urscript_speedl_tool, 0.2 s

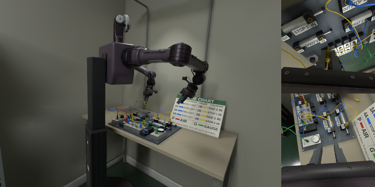R 290 214 985, -37 82 44, 76 0 65, 30. L 56 304 1312, -24 88 -41, 43 -28 -86, 12. Base. Camera 1339, 1 16 99, 100 -4 0

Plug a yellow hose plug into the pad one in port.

speedl(in_tool([0.000, 0.000, 0.000, 0.00, 0.00, 0.00]), a=5) # right
rq_move(186) # right
speedl(in_tool([-0.083, -0.005, 0.136, 0.45, -0.56, -0.82]), a=5) # left
rq_move(255) # left
set_base([0.000, 0.000, 0.00])
